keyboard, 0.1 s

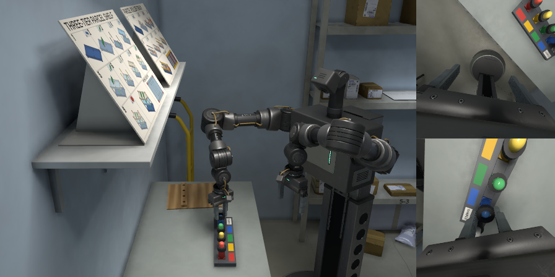R 51 961 1446, 0 100 0, -83 0 -56, 37. L 316 774 1249, 0 100 0, -50 0 87, 110. Base. Camera 1060, 0 37 93, 100 1 0

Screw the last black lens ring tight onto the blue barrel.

R> f6 x6
